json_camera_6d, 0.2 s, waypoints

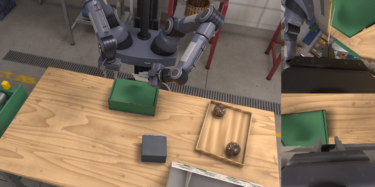R -161 -94 1459, -3 64 77, -98 -16 10, 44. L 3 -96 1386, -77 -7 63, -21 97 -14, 0. Base. Camera 1246, 2 -64 -77
{"right": {"position": [-0.161, -0.094, 1.459], "rotation": [-0.182, 0.756, -0.629, -0.983, -0.158, 0.096], "gripper": 0.044}, "left": {"position": [0.003, -0.096, 1.386], "rotation": [0.599, 0.238, 0.764, -0.207, 0.968, -0.140], "gripper": 0.000}, "base": [0.000, 0.000, 0.000]}

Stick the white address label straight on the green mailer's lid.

{"right": {"position": [-0.162, -0.094, 1.460], "rotation": [-0.193, 0.755, -0.627, -0.981, -0.163, 0.106], "gripper": 0.044}, "left": {"position": [0.002, -0.100, 1.392], "rotation": [0.538, 0.145, 0.831, -0.157, 0.985, -0.070], "gripper": 0.001}, "base": [0.000, 0.000, 0.001]}
